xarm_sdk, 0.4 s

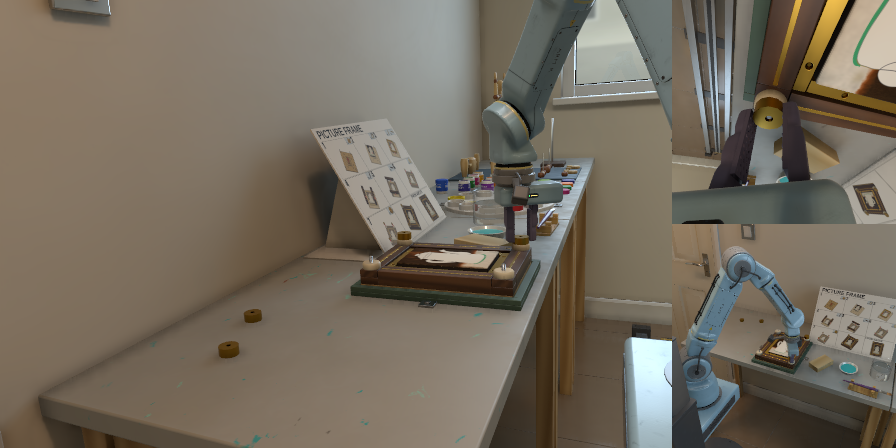R 353 -281 68, 0 -1 -100, 88 47 0, 25. Base. Camera 203 691 304, 44 -87 -20, -90 -43 -7
arm.set_servo_cartesian([352.9, -281.3, 67.6, 180.0, 0.4, 117.9])
arm.set_gripper_position(294)
base.move(0.0, 0.0, 0.0)

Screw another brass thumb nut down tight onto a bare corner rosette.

arm.set_servo_cartesian([353.8, -292.2, 65.5, 179.9, 0.0, 65.3])
arm.set_gripper_position(2)
base.move(0.0, -0.1, 0.0)
